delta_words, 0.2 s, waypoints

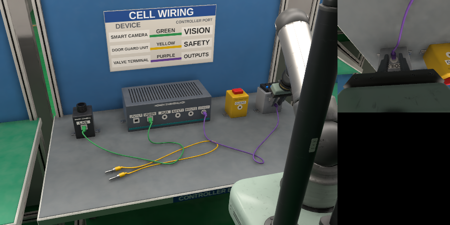R 489 692 1301, -9 90 42, -97 0 -22, 28. Base. Camera 1558, -1 49 87, 100 1 0

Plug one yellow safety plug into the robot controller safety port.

R right 1 up 18 near 13 tipaway 0 B500500500
